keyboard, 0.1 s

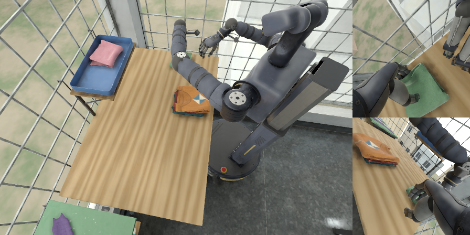R 177 852 886, -24 97 -11, -88 -26 -40, 31, tips 15 24 124, 21 70 125, 4 70 125, -13 70 122, -28 72 109. L 25 892 934, -10 90 -43, -20 -44 -87, 46, tips 15 -16 124, 21 -77 125, 4 -78 125, -13 -78 122, -27 -80 109. Base. Camera 934, -2 89 46, 100 2 0

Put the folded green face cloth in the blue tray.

R> x1 L> r3 i1
